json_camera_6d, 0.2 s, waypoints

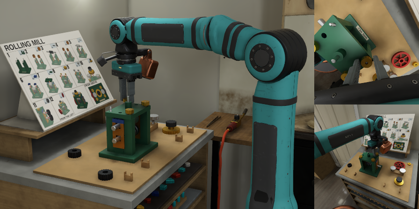R -100 -21 1586, 1 96 27, -61 -21 77, 33. Camera 576, 0 -96 -27
{"arm": {"position": [-0.100, -0.021, 1.586], "rotation": [-0.793, 0.166, -0.586, -0.609, -0.209, 0.765], "gripper": 0.033}}

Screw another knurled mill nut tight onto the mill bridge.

{"arm": {"position": [-0.099, -0.021, 1.586], "rotation": [-0.326, 0.254, -0.911, -0.945, -0.082, 0.315], "gripper": 0.033}}
